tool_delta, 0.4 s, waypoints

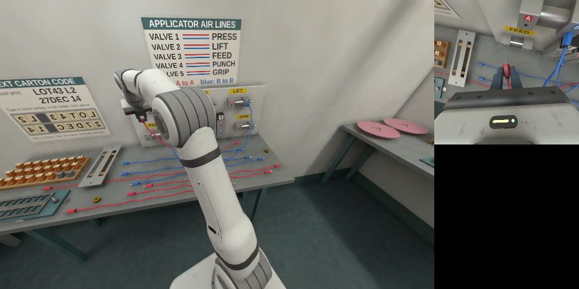R -358 319 629, -24 87 43, 88 1 48, 15. Base. Head -29 37. Camera 601, 0 60 80, 100 0 0

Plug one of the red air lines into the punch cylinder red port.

R524523502484500527486 B500500500
